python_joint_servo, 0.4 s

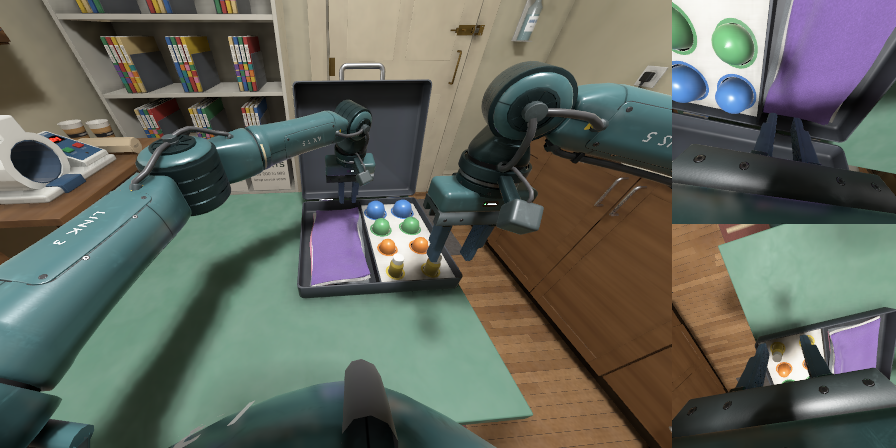R joints 104 44 -84 118 -73 99 -113, 371 -145 156, -1 1 -100, -15 99 1, 44. L joints 94 3 -91 49 -96 85 -124, 622 27 79, 19 2 -98, -17 99 -1, 21. Torso joints 259. Base. Head 6 40. Camera 114 8 416, 76 7 -65, 10 -100 0
right.servo_j([1.812, 0.760, -1.468, 2.052, -1.279, 1.720, -1.973])
right.gripper.move(0.044)
left.servo_j([1.633, 0.052, -1.585, 0.856, -1.670, 1.486, -2.161])
left.gripper.move(0.021)
torso.move(0.259)
base.move(0.000, 0.000, 0.000)
head.move(0.098, 0.701)

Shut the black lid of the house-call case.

right.servo_j([1.806, 0.968, -1.433, 2.129, -1.267, 1.776, -2.095])
left.servo_j([1.702, 0.155, -1.511, 0.995, -1.649, 1.455, -1.981])
